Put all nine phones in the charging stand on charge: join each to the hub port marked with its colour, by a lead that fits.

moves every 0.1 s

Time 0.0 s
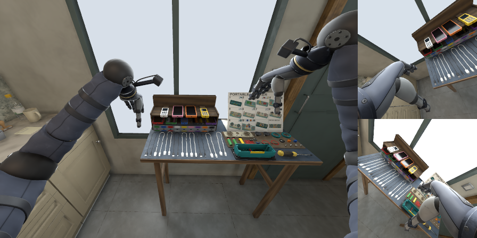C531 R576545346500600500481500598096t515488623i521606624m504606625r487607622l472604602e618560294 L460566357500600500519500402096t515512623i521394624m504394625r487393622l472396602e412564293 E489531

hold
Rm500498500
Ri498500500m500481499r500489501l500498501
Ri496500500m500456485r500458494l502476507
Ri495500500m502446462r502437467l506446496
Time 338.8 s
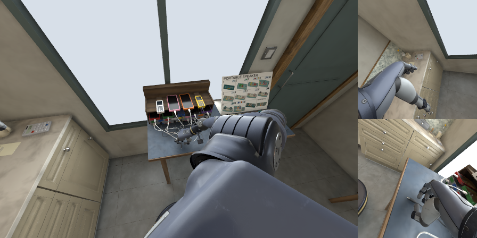C549 R507684347495600493400496506007t517531606i518563608m506543574r490541565l479539560e589590320 L382558299500600500580500439096t515512623i521394624m504394625r487393622l472396602e389556219 E447550

R494509498500498500500
R496510499
R499511500
R500509500
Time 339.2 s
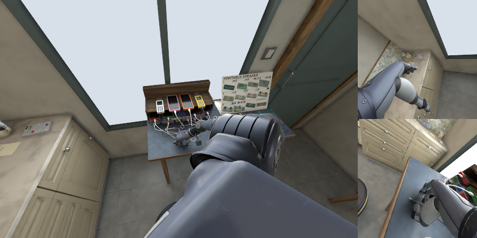C549 R506688346496600493400496504007t517531606i518563608m506543574r490541565l479539560e586595318 L382558299500600500580500439096t515512623i521394624m504394625r487393622l472396602e389556219 E447550

R501507500
R500504499t500499501
hold
hold
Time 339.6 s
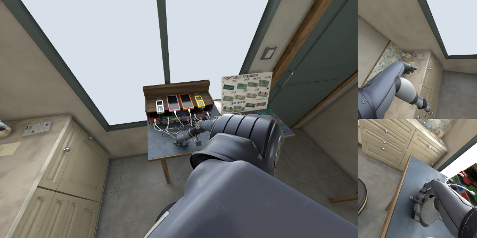C549 R506689347496600493400496504007t517532605i518563608m506543574r490541565l479539560e585596319 L382558299500600500580500439096t515512623i521394624m504394625r487393622l472396602e389556220 E447550

Rt500500501i500499500
Rt500504501i500495500
hold
Ri500495500
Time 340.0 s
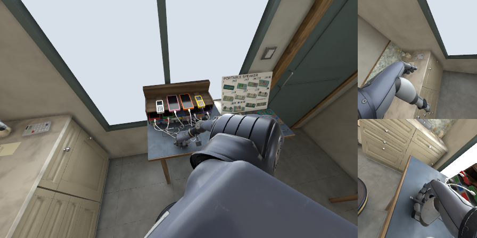C549 R506689347496600493400496504003t517534605i518559607m506543574r490541565l479539560e586595319 L382558299500600500580500439096t515512623i521394624m504394625r487393622l472396602e389556220 E447550

Ri501495500
Rt501502501
hold
Rt501502499i501497498m500500499l500500499
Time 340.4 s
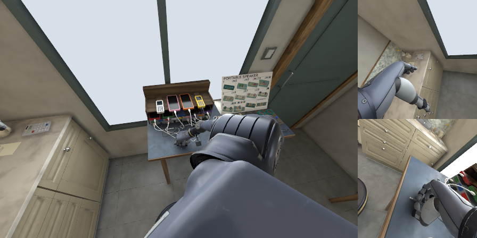C549 R506689347496600493400496504000t517535606i519556608m506543574r490541565l479539560e586596318 L382558299500600500580500439096t515512623i521394624m504394625r487393622l472396602e389556219 E447550

R500503499500500500500t501509495i501491494m500500497r500500498l500500497
R500501499t502515491i503485490r500500497
R500499500m500500497r500500497l501500497
R500497500t502515492i503485491m500500497r500500497
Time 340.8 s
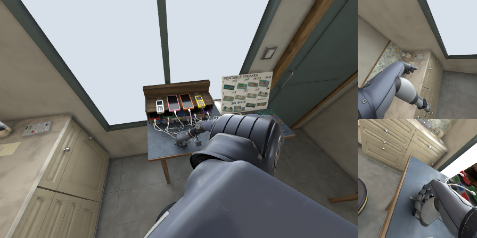C549 R506689346496600493400496504000t518537604i519554606m506543571r490541563l479539557e586595318 L382558299500600500580500439096t515512623i521394624m504394625r487393622l472396602e389556219 E447550

R500496500t502516492i503485491m500500497r500500497l501501498
R500496500m500500497l500501498
R500495500m500500497r500500497l500500498
R500494500i503484489m500500497l500500498
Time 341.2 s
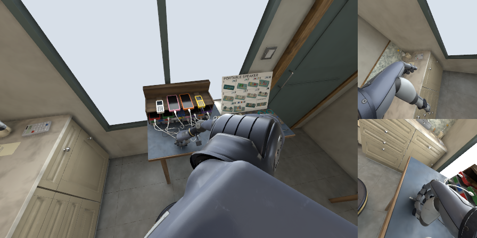C549 R506687346495600493400496504000t518538605i519555607m507543567r490540559l479540554e586594319 L382558299500600500580500439096t515512623i521394624m504394625r487393622l472396602e389556219 E447550

R501494500500502500500
R501493500500504500500m500501498r500501498l500501498
R500491500500510500500
R501489499500516500500e508483504
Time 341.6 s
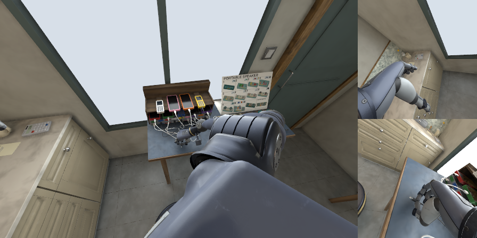C549 R506684347495600493401496512000t518538605i519554607m507544564r490541557l478541551e588590320 L382558299500600500580500439096t515512623i521394624m504394625r487393622l472396602e389556219 E447550

R499488498500520500500m500501498r499501499l500501499e512496488
R496486499500522501500e514519462
R497484502500524501500e510535444
R497481505500527499500
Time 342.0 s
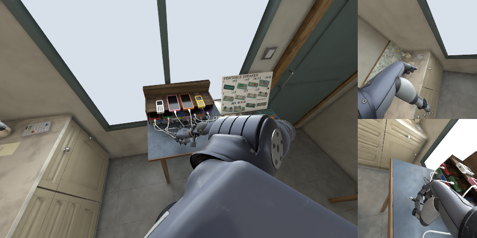C550 R505679346492600495408495539000t518538605i519554608m507545562r490542556l478542551e594595306 L382558299500600500580500439096t515512623i521394624m504394625r487393622l472396602e389556219 E447550

R493478508500530499500
R489476511500532500500
R487475512500532500500
R485476513500532499500
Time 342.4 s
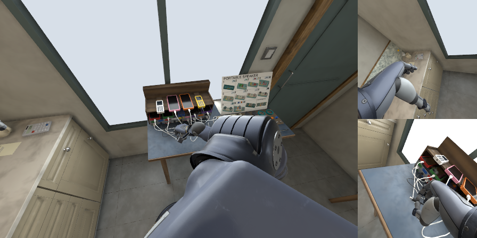C549 R501668351491600499440495580000t518538605i519555608m507545562r490542556l478542551e583615283 L382558299500600500580500439096t515512623i521394624m504394625r487393622l472396602e389556219 E447550

R484479513500532499500
R484483512500532500500e445530487
R484487511500531500500e452521500
R484490511500531499500e459515512
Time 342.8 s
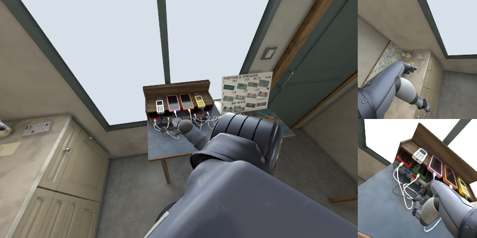C549 R495660357491600503485496599000t517538605i519555608m507545562r490542556l478542551e561628277 L382558299500600500580500439096t515512623i521394624m504394625r487393622l472396602e389556219 E447550

R484492511500531499500e465510522
R484493511500531500500e466506527
R485494512500531500500e464504529
R484495512500531500500e460502528
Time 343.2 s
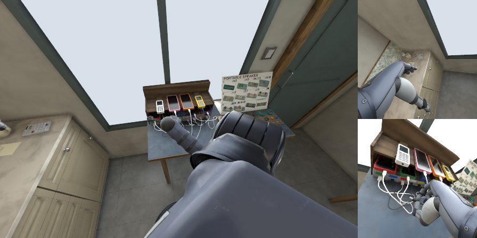C549 R489657362493600507532496595000t517538605i519555608m507545562r490542556l478542551e546631287 L382558299500600500580500439096t515512623i521394624m504394625r487393622l472396602e389556219 E447550

R484495512500532500500e459499528
R485495512500532500500e454496523
R485495512500531499500e449494517
R484496512500530500500
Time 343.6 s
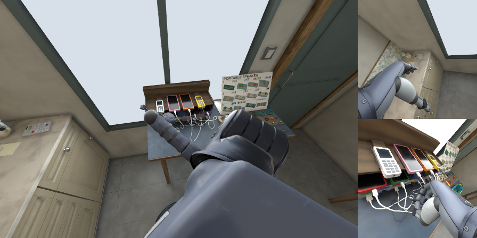C549 R483655367496600509569496572000t517538605i519555608m507545562r490542556l478542551e526630296 L382558299500600500580500439096t515512623i521394624m504394625r487393622l472396602e389556219 E447550

R484497512500530500500
R486498511500528500500
R487498511500524500500e459484511
R490499509500518500500e465485507
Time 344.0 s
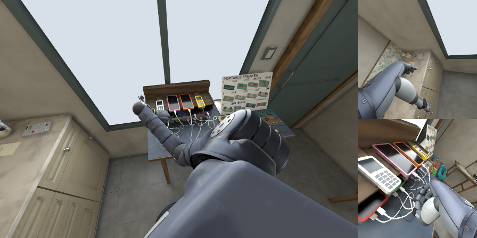C549 R476654373501600510595496532000t517538605i519555608m507545562r490542556l478542551e505624302 L382558299500600500580500439096t515512623i521394624m504394625r487393622l472396602e389556219 E447550

R493500507500513500500e475487506
R495500507500508500500e484490507
R497499507500504500500
R499499507
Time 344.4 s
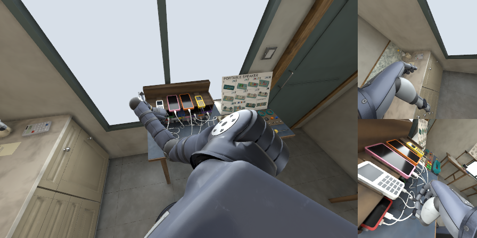C549 R473654376503600509598496518000t517538605i519555608m507545562r490542556l478542551e497619305 L382558299500600500580500439096t515512623i521394624m504394625r487393622l472396602e389556219 E447550

R500500506
R499500504
R499500502
hold
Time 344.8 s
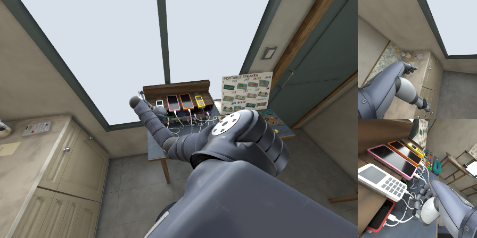C549 R473654378503600509598496518000t517538605i519555608m507545562r490542556l478542551e496618306 L382558299500600500580500439096t515512623i521394624m504394625r487393622l472396602e389556219 E447550

hold
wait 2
R500500504499502500500
R499500507498503500500
R499500508499502500500
